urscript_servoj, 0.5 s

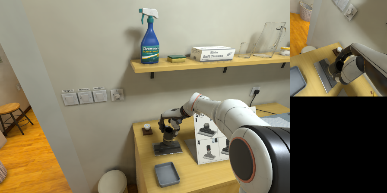R joints -5 16 99 24 52 -83, 650 160 1027, 1 -1 -100, 62 79 -1, 51, tips 21 31 176, 34 103 178, 9 104 178, -14 60 80, -31 60 72. Torso joints 505. Base. Camera 31 176 1599, 86 18 -48, 20 -98 0
servoj([-0.0862, 0.2754, 1.7254, 0.4193, 0.9041, -1.4554])
rq_move(159)
set_thumb([0.021, 0.031, 0.176])
set_index([0.034, 0.103, 0.178])
set_middle([0.009, 0.104, 0.178])
set_ring([-0.014, 0.060, 0.080])
set_little([-0.031, 0.060, 0.072])
set_torso([0.505])
set_base([0.000, 0.000, 0.0000])

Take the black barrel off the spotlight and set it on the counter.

servoj([-0.0498, 0.5772, 1.2809, 0.1411, 1.6771, -2.3307])
rq_move(187)
set_thumb([0.023, 0.045, 0.174])
set_index([0.032, 0.097, 0.177])
set_middle([0.009, 0.095, 0.176])
set_ring([-0.014, 0.061, 0.079])
